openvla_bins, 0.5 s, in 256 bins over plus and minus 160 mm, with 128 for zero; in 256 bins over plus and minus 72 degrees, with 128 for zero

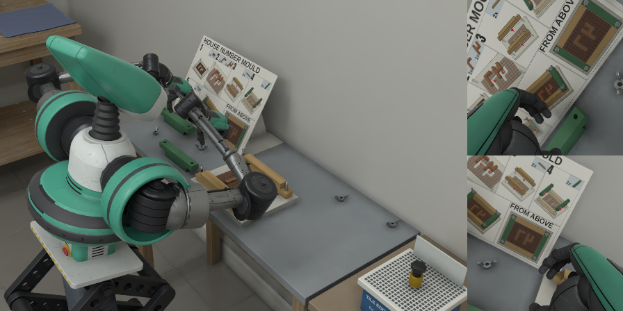R -71 -53 1848, -11 68 73, 80 -37 47, 44, tips 15 18 124, 24 76 126, 6 76 125, -10 40 66, -21 39 60. L -183 -162 2047, -14 66 74, -90 23 -37, 45, tips 15 -17 124, 24 -77 125, 6 -76 125, -10 -40 66, -21 -39 59. Base. Camera 1089, 0 -84 -55

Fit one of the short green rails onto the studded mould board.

62 132 168 125 124 129 117 128 128 128 128 128 128 128 128 128 128 128 128 128 128 128 113 127 170 135 126 105 119 128 128 128 128 128 128 128 128 128 128 128 128 128 128 128 128 128 128
